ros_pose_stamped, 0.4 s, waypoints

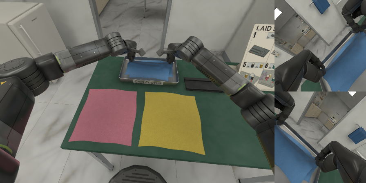R 664 -109 87, 26 0 -97, 95 16 25, 0, tips 16 36 123, 24 46 124, 6 44 123, -10 43 56, -22 42 51. L 668 95 87, 26 0 -97, -93 25 -25, 0, tips 18 -31 123, 22 -44 123, 4 -35 119, -10 -43 56, -22 -42 51. Base. Head 6 49. Camera 95 8 516, 62 6 -78, 10 -100 0
right_pose: {position: {x: 0.6644, y: -0.1093, z: 0.0866}, orientation: {x: 0.643, y: 0.755, z: 0.085, w: 0.097}}
right_gripper: {position: 0.0000}
right_thumb: {thumb_x: 0.0160, thumb_y: 0.0359, thumb_z: 0.1234}
right_index: {index_x: 0.0240, index_y: 0.0455, index_z: 0.1241}
right_middle: {middle_x: 0.0059, middle_y: 0.0438, middle_z: 0.1233}
right_ring: {ring_x: -0.0104, ring_y: 0.0433, ring_z: 0.0560}
right_little: {little_x: -0.0221, little_y: 0.0417, little_z: 0.0507}
left_pose: {position: {x: 0.6679, y: 0.0948, z: 0.0871}, orientation: {x: -0.605, y: 0.785, z: -0.080, w: 0.105}}
left_gripper: {position: 0.0000}
left_thumb: {thumb_x: 0.0181, thumb_y: -0.0314, thumb_z: 0.1233}
left_index: {index_x: 0.0223, index_y: -0.0443, index_z: 0.1235}
left_middle: {middle_x: 0.0043, middle_y: -0.0348, middle_z: 0.1187}
left_ring: {ring_x: -0.0104, ring_y: -0.0432, ring_z: 0.0556}
left_little: {little_x: -0.0221, little_y: -0.0419, little_z: 0.0506}
base: {forward: 0.0000, left: 0.0000, turn_left: 0.000}
head: {pan: 0.098, tilt: 0.850}

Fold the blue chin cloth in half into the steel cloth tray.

right_pose: {position: {x: 0.6854, y: -0.1095, z: 0.0709}, orientation: {x: 0.642, y: 0.754, z: 0.090, w: 0.105}}
right_thumb: {thumb_x: 0.0198, thumb_y: 0.0682, thumb_z: 0.1074}
right_index: {index_x: 0.0177, index_y: 0.0317, index_z: 0.1172}
right_middle: {middle_x: 0.0037, middle_y: 0.0311, middle_z: 0.1148}
right_ring: {ring_x: -0.0107, ring_y: 0.0428, ring_z: 0.0557}
right_little: {little_x: -0.0217, little_y: 0.0417, little_z: 0.0507}
left_pose: {position: {x: 0.6878, y: 0.0955, z: 0.0714}, orientation: {x: -0.604, y: 0.784, z: -0.084, w: 0.113}}
left_thumb: {thumb_x: 0.0187, thumb_y: -0.0610, thumb_z: 0.1103}
left_index: {index_x: 0.0178, index_y: -0.0308, index_z: 0.1160}
left_middle: {middle_x: 0.0036, middle_y: -0.0317, middle_z: 0.1166}
left_ring: {ring_x: -0.0106, ring_y: -0.0434, ring_z: 0.0555}
left_little: {little_x: -0.0217, little_y: -0.0418, little_z: 0.0506}
base: {forward: 0.0001, left: 0.0000, turn_left: 0.000}
head: {pan: 0.101, tilt: 0.849}
